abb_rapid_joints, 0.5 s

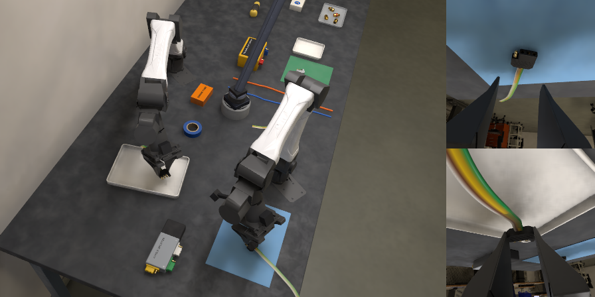R joints 50 40 70 45 72 -36, 369 110 845, 2 51 -86, -100 1 -1, 31. L joints -21 -6 125 54 118 74, 284 430 857, -6 48 -88, -99 -12 1, 50. Camera 722 737 1861, -43 -46 -78, -80 60 9
T_ROB_R: MoveAbsJ [49.7,40.1,69.6,45.1,71.6,-35.5], vmax, fine, tool0;
T_ROB_R: g_MoveTo 30.8;
T_ROB_L: MoveAbsJ [-20.7,-5.9,124.9,53.8,117.9,74.1], vmax, fine, tool0;
T_ROB_L: g_MoveTo 49.8;

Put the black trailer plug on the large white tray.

T_ROB_R: MoveAbsJ [49.0,45.2,66.1,47.4,69.1,-42.4], vmax, fine, tool0;
T_ROB_R: g_MoveTo 26.0;
T_ROB_L: MoveAbsJ [-15.9,-8.3,114.1,69.6,118.5,79.4], vmax, fine, tool0;
